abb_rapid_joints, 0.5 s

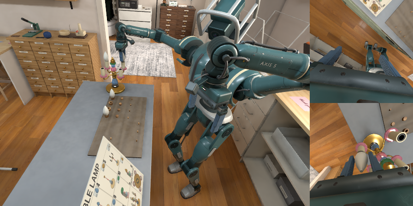R joints 83 82 -67 90 -91 105 -136, 401 -512 230, 0 0 -100, 58 81 0, 41. L joints -8 129 28 100 132 -97 26, 370 348 402, 0 0 -100, 0 -100 0, 110. Torso joints 444. Base. Camera 688 653 763, -34 -71 -62, -92 40 5
T_ROB_R: MoveAbsJ [82.8,82.1,-67.5,90.4,-90.7,105.3,-136.4], vmax, fine, tool0;
T_ROB_R: g_MoveTo 41.4;
T_ROB_L: MoveAbsJ [-8.3,129.3,28.5,99.8,131.6,-97.4,25.7], vmax, fine, tool0;
T_ROB_L: g_MoveTo 110.0;
Set_torso [443.8];
Set_base [0.0,0.0,0.0];

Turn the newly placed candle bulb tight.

T_ROB_R: MoveAbsJ [82.5,82.2,-67.7,90.5,-90.7,104.9,-148.3], vmax, fine, tool0;
T_ROB_R: g_MoveTo 1.4;
T_ROB_L: MoveAbsJ [-8.3,129.1,28.3,100.2,131.4,-97.1,25.9], vmax, fine, tool0;
Set_torso [446.3];
Set_base [0.0,0.1,0.0];
